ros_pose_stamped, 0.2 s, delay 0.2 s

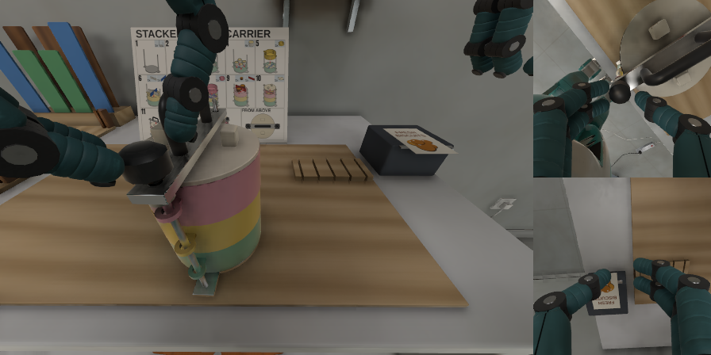R 403 -249 222, 0 0 -100, 2 100 0, 24, tips 0 -21 145, 12 20 146, -12 20 147. L 284 67 198, 1 3 -100, 77 -63 -1, 27, tips 0 22 146, 12 -22 147, -12 -21 147. Base. Head 0 37. Camera 195 0 233, 80 0 -60, 0 -100 0
right_pose: {position: {x: 0.4034, y: -0.2488, z: 0.2222}, orientation: {x: -0.012, y: -1.000, z: -0.001, w: 0.001}}
right_gripper: {position: 0.0236}
right_thumb: {thumb_x: 0.0000, thumb_y: -0.0207, thumb_z: 0.1452}
right_index: {index_x: 0.0115, index_y: 0.0200, index_z: 0.1465}
right_middle: {middle_x: -0.0115, middle_y: 0.0200, middle_z: 0.1469}
left_pose: {position: {x: 0.2837, y: 0.0669, z: 0.1979}, orientation: {x: -0.904, y: -0.428, z: -0.010, w: 0.010}}
left_gripper: {position: 0.0270}
left_thumb: {thumb_x: 0.0000, thumb_y: 0.0225, thumb_z: 0.1459}
left_index: {index_x: 0.0115, index_y: -0.0218, index_z: 0.1467}
left_middle: {middle_x: -0.0115, middle_y: -0.0214, middle_z: 0.1467}
base: {forward: 0.0000, left: 0.0000, turn_left: 0.000}
head: {pan: -0.001, tilt: 0.649}

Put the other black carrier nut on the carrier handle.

right_pose: {position: {x: 0.4033, y: -0.2489, z: 0.2222}, orientation: {x: -0.012, y: -1.000, z: -0.001, w: 0.001}}
right_gripper: {position: 0.0232}
right_thumb: {thumb_x: 0.0000, thumb_y: -0.0214, thumb_z: 0.1451}
right_index: {index_x: 0.0115, index_y: 0.0195, index_z: 0.1464}
right_middle: {middle_x: -0.0115, middle_y: 0.0209, middle_z: 0.1469}
left_pose: {position: {x: 0.3226, y: 0.0866, z: 0.2377}, orientation: {x: -0.918, y: -0.396, z: -0.008, w: 0.005}}
left_gripper: {position: 0.0271}
left_thumb: {thumb_x: 0.0000, thumb_y: 0.0217, thumb_z: 0.1459}
left_index: {index_x: 0.0115, index_y: -0.0216, index_z: 0.1468}
left_middle: {middle_x: -0.0115, middle_y: -0.0218, middle_z: 0.1466}
base: {forward: -0.0001, left: 0.0000, turn_left: 0.000}
